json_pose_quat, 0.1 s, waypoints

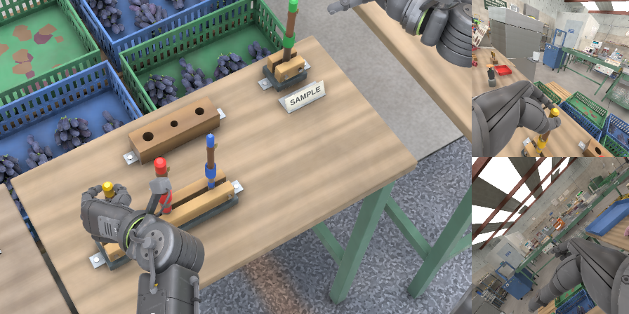R 520 -187 451, 73 68 -5, 68 -73 1, 81, tips 13 -10 103, 18 89 104, 3 90 105, -11 90 102, -24 88 86. L 624 185 225, 56 -58 -59, -71 -71 3, 7, tips 13 -26 104, 13 -54 105, 5 -38 53, -9 -36 47, -18 -33 45. Camera 149 473 1238, 31 -39 -87, -76 -65 2
{"right": {"position": [0.520, -0.187, 0.451], "rotation": [0.251, -0.672, -0.269, -0.643], "gripper": 0.081, "thumb": [0.013, -0.010, 0.103], "index": [0.018, 0.089, 0.104], "middle": [0.003, 0.090, 0.105], "ring": [-0.011, 0.090, 0.102], "little": [-0.024, 0.088, 0.086]}, "left": {"position": [0.624, 0.185, 0.225], "rotation": [0.184, 0.826, -0.337, 0.413], "gripper": 0.007, "thumb": [0.013, -0.026, 0.104], "index": [0.013, -0.054, 0.105], "middle": [0.005, -0.038, 0.053], "ring": [-0.009, -0.036, 0.047], "little": [-0.018, -0.033, 0.045]}}

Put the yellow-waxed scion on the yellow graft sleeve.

{"right": {"position": [0.520, -0.188, 0.451], "rotation": [0.251, -0.671, -0.269, -0.643]}, "left": {"position": [0.621, 0.182, 0.240], "rotation": [0.183, 0.826, -0.338, 0.413], "gripper": 0.013, "thumb": [0.013, -0.021, 0.104], "index": [0.013, -0.057, 0.105], "middle": [0.005, -0.038, 0.054], "ring": [-0.008, -0.035, 0.048], "little": [-0.017, -0.032, 0.045]}}
